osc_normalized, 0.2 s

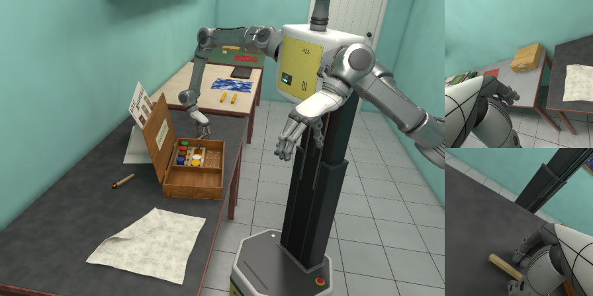R 228 -566 17, 6 -2 -100, -51 86 -5, 29, tips 15 28 134, 25 73 135, 6 74 135, -11 43 71. L 504 447 486, 0 0 -100, -100 0 0, 104, tips 9 10 133, 25 -112 135, 7 -113 135, -11 -113 131. Base. Camera 1078 996 868, -48 -75 -46, -86 51 6

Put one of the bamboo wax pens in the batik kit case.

[0.000, 0.000, 0.000, 0.000, 0.000, 0.000, 0.42, 0.004, 0.010, 0.000, 0.001, -0.012, -0.001, 0.000, -0.010, 0.000, 0.000, 0.000, 0.000, 0.000, 0.000, 0.000, 0.000, 0.000, 0.000, -1.00, 0.000, 0.000, 0.000, 0.000, 0.000, 0.000, 0.000, 0.000, 0.000, 0.000, 0.000, 0.000, 0.000, 0.000, 0.000]
